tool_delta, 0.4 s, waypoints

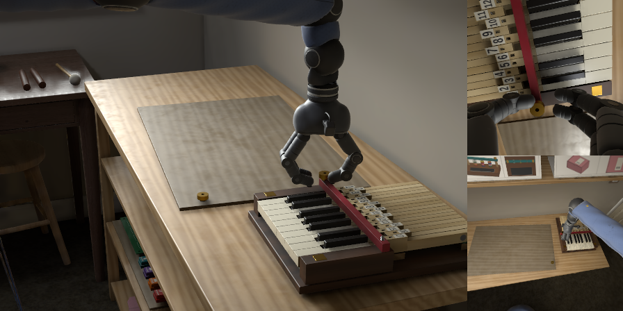R 168 637 1446, 0 100 0, -100 0 -3, 30, tips 0 -28 159, 15 24 160, -15 24 160. Base. Camera 714, 0 37 93, 100 1 0

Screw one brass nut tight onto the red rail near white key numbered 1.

R495504500499500408489t500503500i500500500m500500499 B500500501
